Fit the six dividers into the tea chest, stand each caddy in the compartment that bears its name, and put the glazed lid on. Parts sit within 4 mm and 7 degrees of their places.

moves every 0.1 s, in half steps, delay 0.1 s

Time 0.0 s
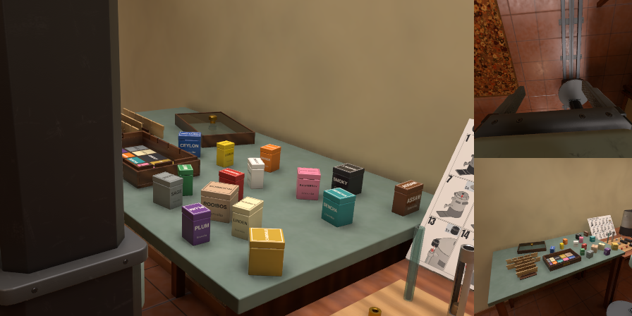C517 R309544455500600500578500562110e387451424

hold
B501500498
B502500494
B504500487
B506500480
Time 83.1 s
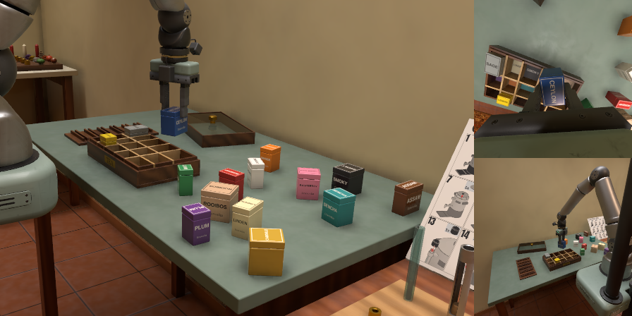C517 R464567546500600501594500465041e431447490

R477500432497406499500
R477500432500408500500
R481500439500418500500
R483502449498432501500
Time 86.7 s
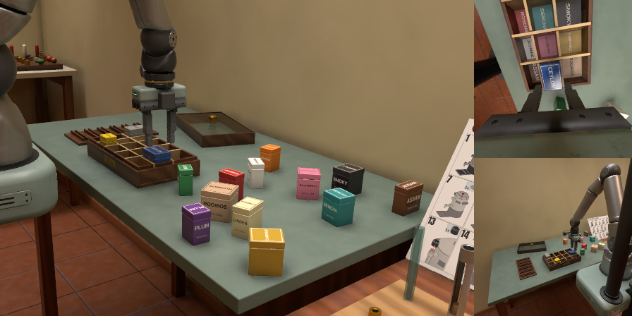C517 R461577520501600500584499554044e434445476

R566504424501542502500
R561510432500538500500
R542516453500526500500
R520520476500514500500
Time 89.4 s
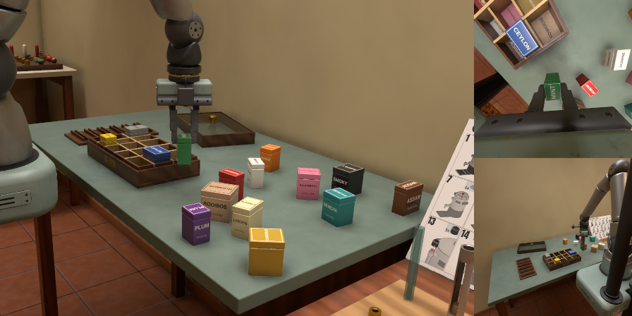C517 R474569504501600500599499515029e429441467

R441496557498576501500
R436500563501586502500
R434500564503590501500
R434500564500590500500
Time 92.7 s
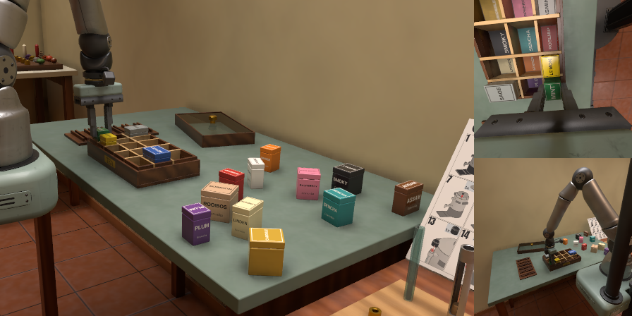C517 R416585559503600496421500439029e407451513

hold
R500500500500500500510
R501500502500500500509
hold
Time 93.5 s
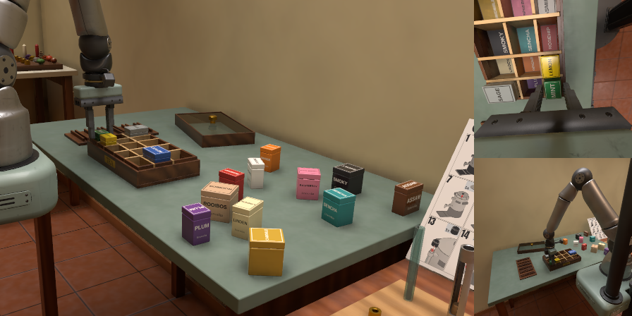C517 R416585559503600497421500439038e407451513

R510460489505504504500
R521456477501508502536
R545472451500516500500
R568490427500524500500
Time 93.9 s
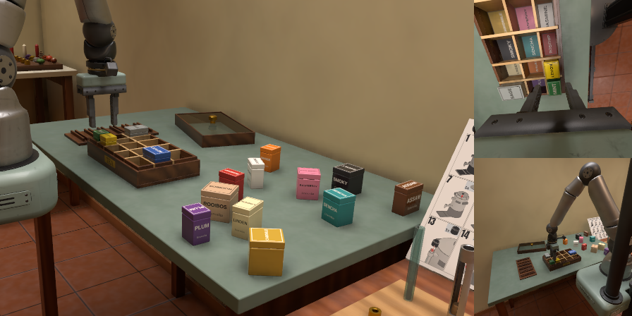C517 R420577555500600500418500443061e408446504

R580498413500528500500
R586500407500532500500
R588500406498532501500
R589500405498532501500
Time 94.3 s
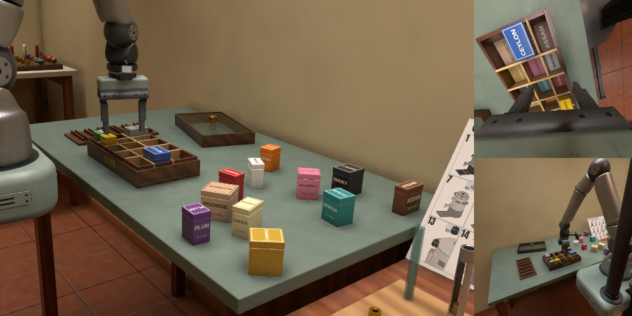C517 R438576536500600501407500463074e412442494

R588500403499532498500
R587500404499530498500e533498463
R588500406500530500500
R589500405500532500500
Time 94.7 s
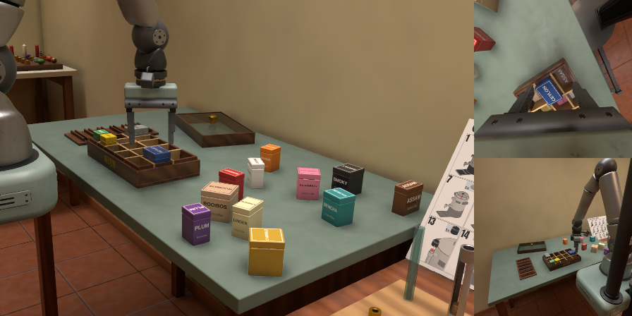C517 R458576515500600500401500487074e419441485

R588500406499532498500
R588500406499530498500
R588500406498530501500
R586502407498530501500
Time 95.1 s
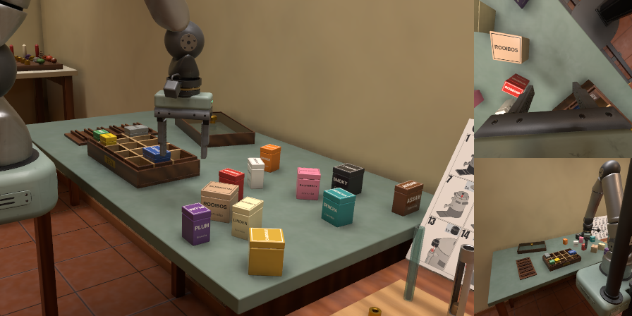C517 R478576493500600500401500511074e428442479

R578506417499528498500
R565510429499524498500
R542514453499516498500
R521518477
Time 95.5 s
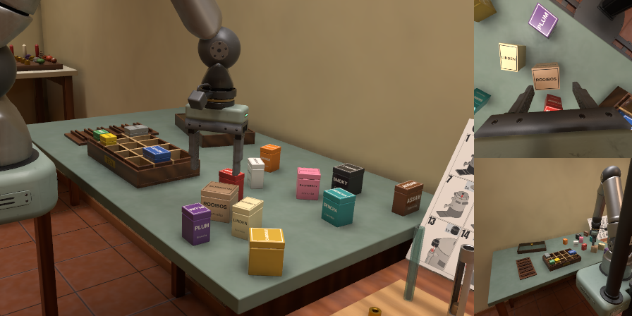C517 R494578476500600500405500530074e438447475

R507512493500502500500
R503504498
hold
hold
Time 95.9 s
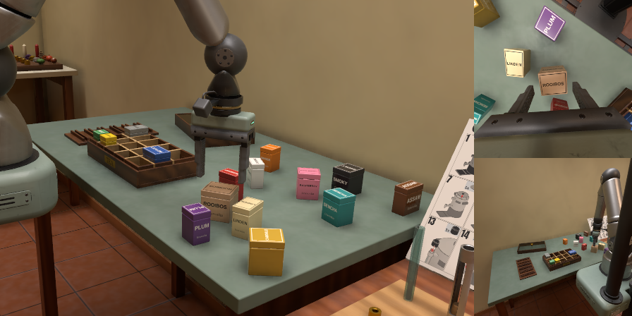C517 R495580474500600500405500532074e442449474

R498516501
R498532501
R499536503
R499534503
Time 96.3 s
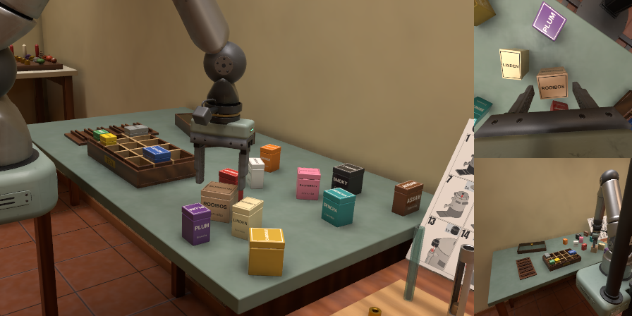C517 R495584474500600500405500532074e444450474

R500522500
R500510500499500498460e506504491
R500502500499500498460e502500492
R500500500500500500460e499500498
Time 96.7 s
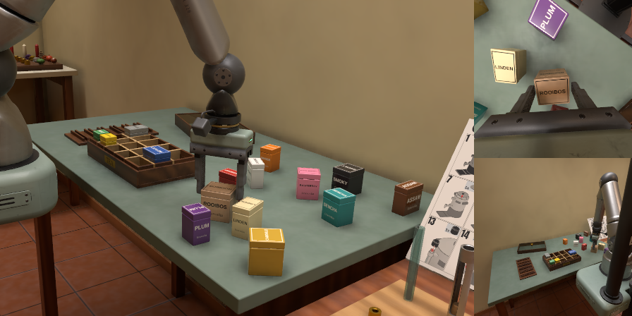C517 R495589474500600500405501532059e448453474

R500500500500500500490e498500501
R500500500500500500490
R500500500500500500490
R500496500
R500486500
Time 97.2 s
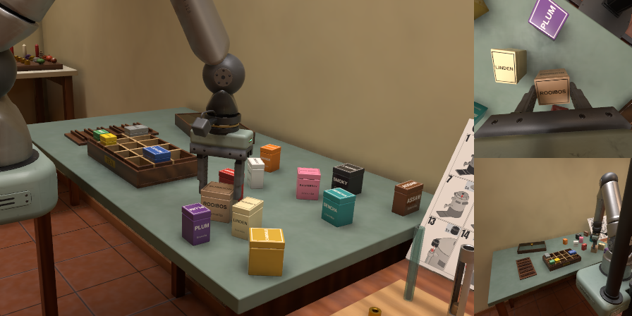C517 R495589474500600500405500532059e448453474

R500472500
R500444500
R499420503500498500500
R494418509500488500500
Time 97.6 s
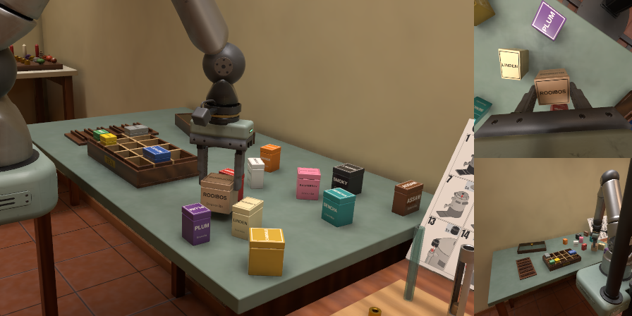C517 R495582475500600500405501532059e442449474

R491432520501474502500
R482460539501452502500
R474486556500430500500
R469498568500416500500
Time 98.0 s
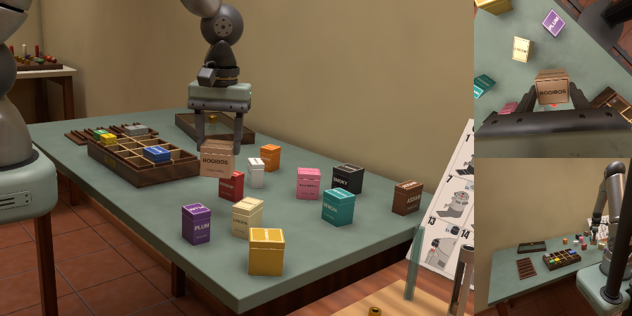C517 R493567479500600500401500511059e431443472

R467500572500408500500
R464500574500406500500
R464500574500408500500
R465500573500408500500
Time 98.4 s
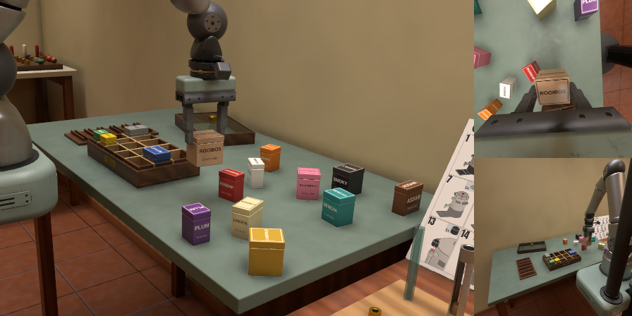C517 R485567495500600500417500445059e428442474

R466500575500408500500
R466500575500406500500
R465500573501406502500
R465500573501408502500e512506509
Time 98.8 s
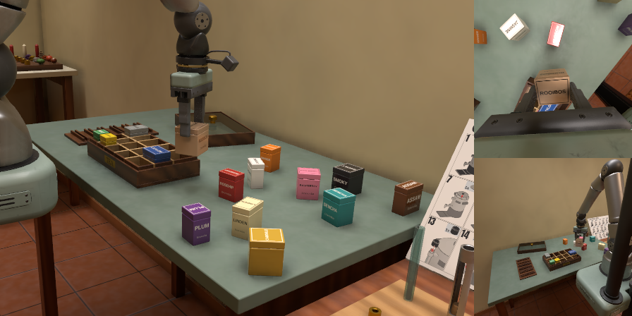C517 R478567512501600500474500403059e427442477

R467500572500410500500e515508509
R469500564500420500500
R473502555500432500500
R484508536500456500500
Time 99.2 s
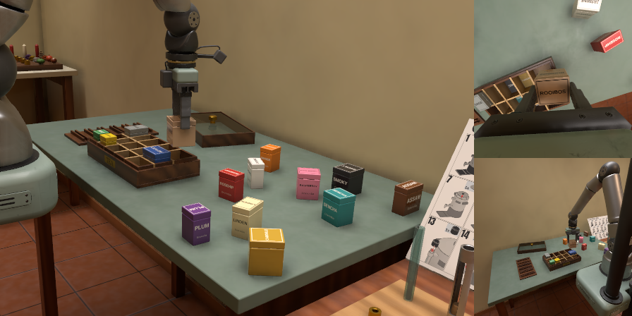C517 R470567527500600500541500409059e430443479

R494514518500478500500
R497510507
R498504501500498500500
hold
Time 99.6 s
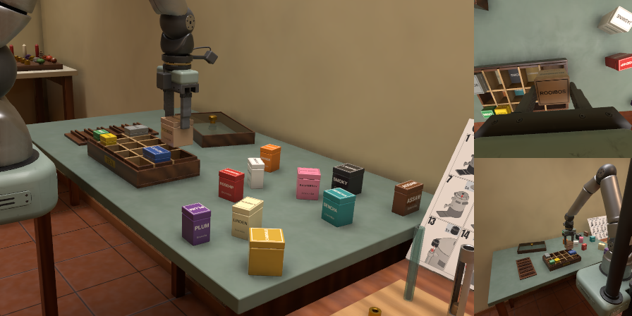C517 R468569533500600500561500420059e432445482

hold
R500510500
R499522498
R500532500
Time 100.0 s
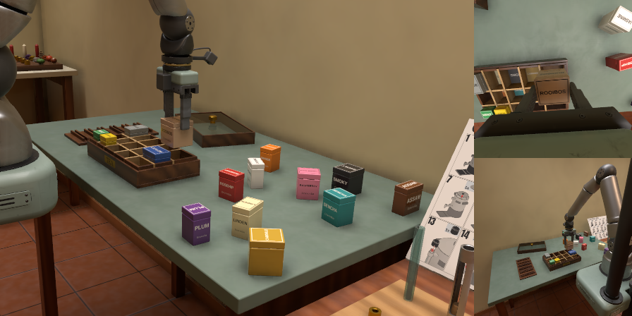C517 R468570533500600500561500421059e433445482

R500534500
R500536500
R500538500
R500536500
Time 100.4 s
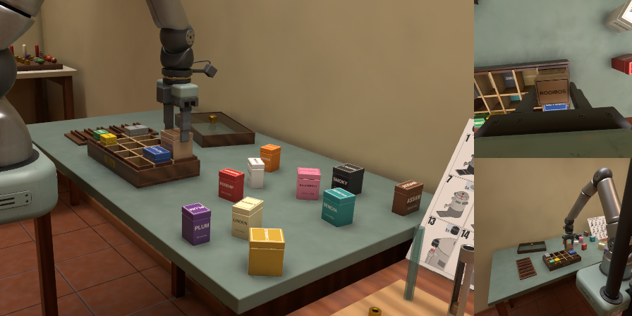C517 R468578532500600500561500421059e437449485

R502532499
R500522500
R500514500
hold
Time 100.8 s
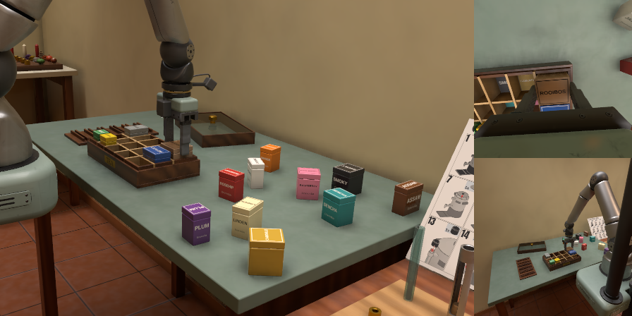C517 R468585533500600500561500421059e441452489

R500500500
hold
hold
R500500500500500500510
R500500500500500500509
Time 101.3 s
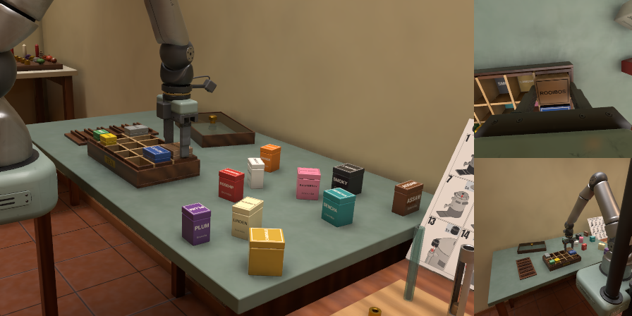C517 R468586533500600500561500421060e441452489

hold
hold
R500498500
R500486500
R501472497500502500500
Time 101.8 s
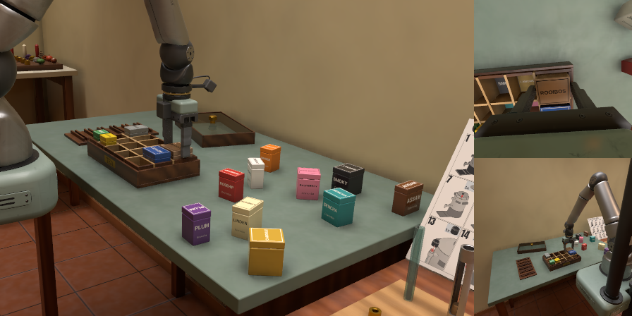C517 R468585533500600500561500421068e441452489

R503460486500508500500
R506456468500516500482
R512470436500534500500
R518490407500552500500
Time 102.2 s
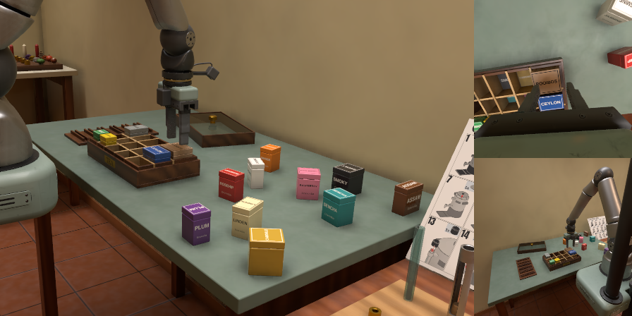C517 R469577527501600500552500415050e436448484

R525498388500564500500
R526500378500568500500
R525500374500570500500
R525500374500570500500
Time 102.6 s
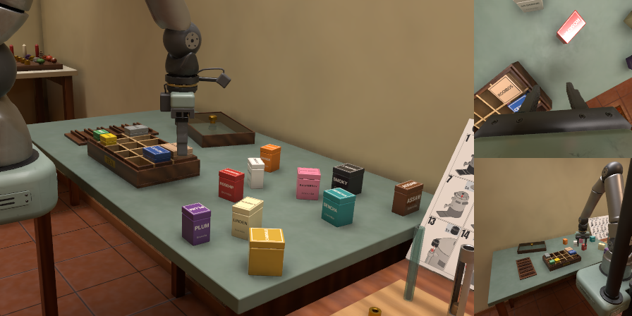C517 R474576502500600500506500400050e432443475

R527500373500570500500
R527500373500570500500
R526500375500570500500e509500457
R526500378498568501500e512504459
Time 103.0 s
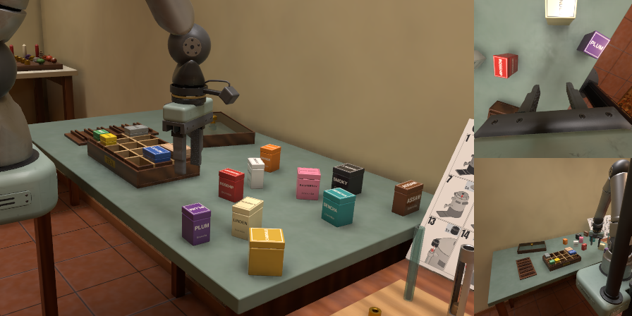C517 R480576473500600501452501412050e431442466

R523506389498560501500
R518510407500550500500
R513514440499534498500
R505518471497518499500
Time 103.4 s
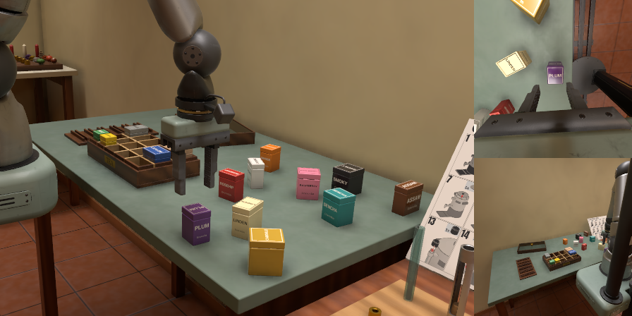C517 R485578451500600501420501440050e434444458

R504514491
R501504497500500500500
hold
hold
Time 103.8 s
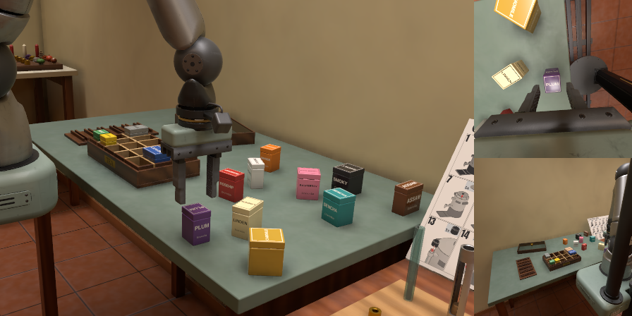C517 R485580448500600500417500444050e437445456

R501516502
R501532502
R501536502
R498532501
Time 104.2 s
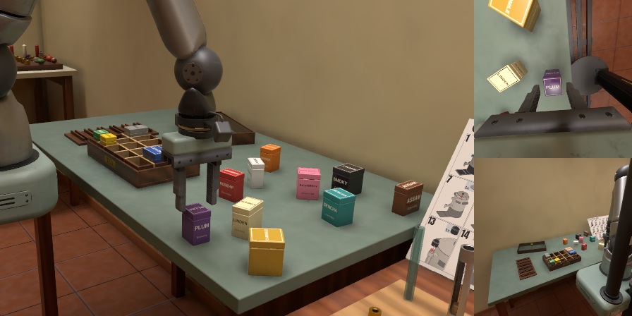C517 R486585449500600500417500444050e440447456

R500522500
R500510500500500500460
R500502500500500500460
R500500500500500500465
